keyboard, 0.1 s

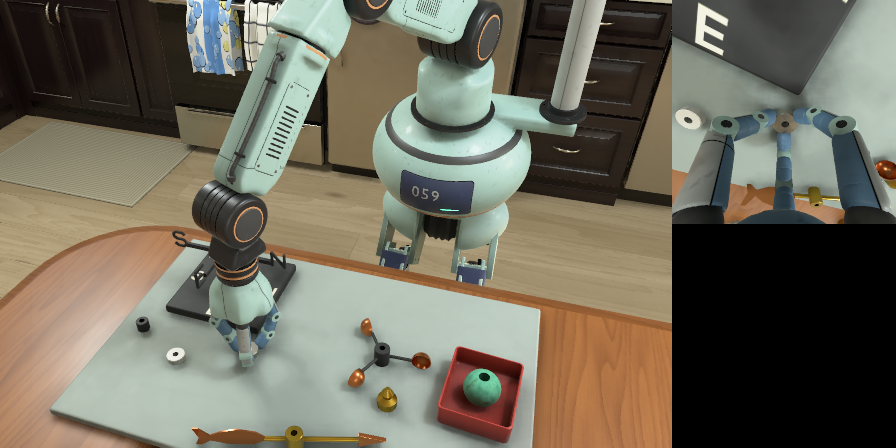R -141 691 629, 0 100 0, 92 0 -38, 23, tips 0 -19 147, 18 10 146, -17 10 146. Base. Camera 720, 0 59 81, 100 1 0

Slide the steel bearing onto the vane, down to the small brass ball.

> r6 x14
